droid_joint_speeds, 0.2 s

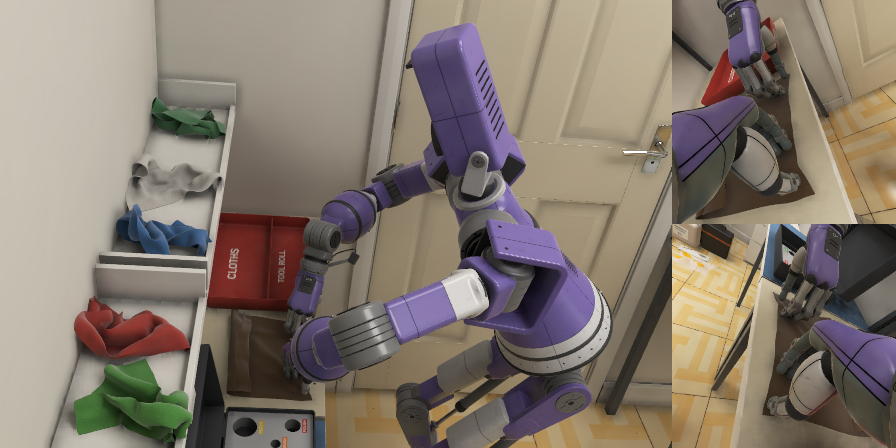R joints 56 45 -53 116 58 -58 -18, 399 -70 15, 0 0 -100, 33 94 0, 31, tips 15 24 124, 22 70 125, 4 70 126, -13 70 121. L joints 129 38 -146 112 75 -4 -1, 406 94 16, 0 0 -100, -22 98 0, 31, tips 15 -23 124, 21 -70 126, 4 -70 125, -13 -70 122. Torso joints 377. Base. Camera 472 1266 1305, -7 -80 -59, -100 1 9

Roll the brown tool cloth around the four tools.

[-0.01, -0.01, -0.01, -0.03, 0.00, 0.02, -0.02, 0.67, 0.000, 0.000, 0.000, 0.000, 0.000, 0.000, 0.000, 0.000, 0.000, 0.000, 0.000, 0.000, -0.04, -0.01, 0.01, -0.04, -0.01, 0.01, 0.00, 0.67, 0.000, 0.000, 0.000, 0.000, 0.000, 0.000, 0.000, 0.000, 0.000, 0.000, 0.000, 0.000, 0.000, 0.000, 0.000, 0.00]
